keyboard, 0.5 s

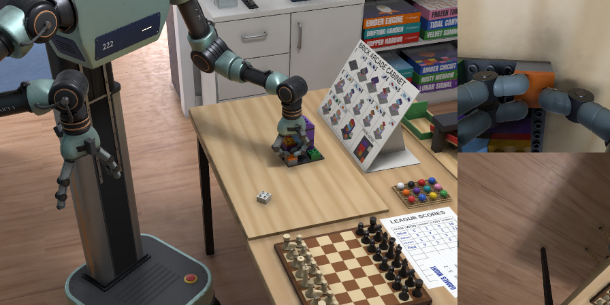R -339 783 1101, 0 100 0, 64 0 77, 126, tips 0 -75 146, 12 74 147, -12 74 147. L 159 1064 1628, 0 100 0, -94 0 -33, 7, tips 0 12 129, 12 -12 130, -12 -12 131. Base. Camera 1107, -2 54 84, 100 3 0

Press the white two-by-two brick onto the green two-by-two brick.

R> d1 L> r12 thumb 0 -1 -1 index 0 2 -1 middle 0 1 -1
